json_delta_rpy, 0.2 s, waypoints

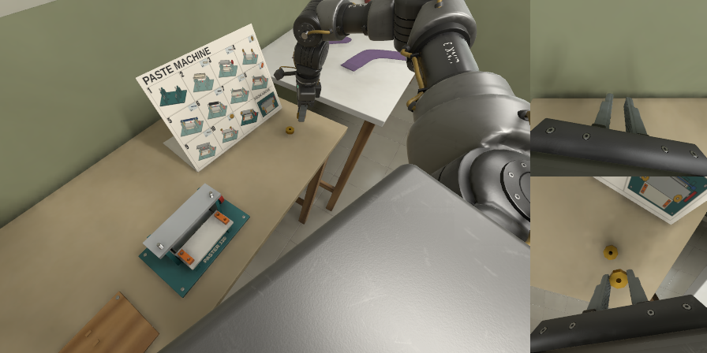R 544 -516 875, 1 0 -100, 79 -62 1, 29. L 616 422 990, 81 7 -58, 9 -100 0, 21. Base. Camera 108 -43 1397, 47 -34 -81, -59 -80 0

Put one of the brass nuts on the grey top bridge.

{"right": {"position": {"x": -16.1, "y": 50.9, "z": 20.2}, "rotation": {"roll": 0.3, "pitch": 0.4, "yaw": 3.7}, "grip": 0.00}, "left": {"position": {"x": 0.2, "y": 0.0, "z": -0.2}}, "base": {"forward": 0.1, "left": 0.0, "turn_left": 0.0}}
